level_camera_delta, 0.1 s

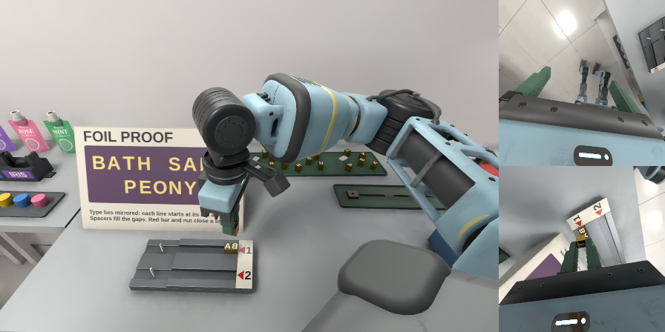R -34 345 272, 0 100 -1, -28 -1 -96, 16. L -317 144 -35, 0 100 -1, 76 0 65, 110. Base. Head -40 38. Camera 1250, 0 61 79, 100 0 0

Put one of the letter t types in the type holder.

R474529495500475501484 L500500500 B500500500 E501500
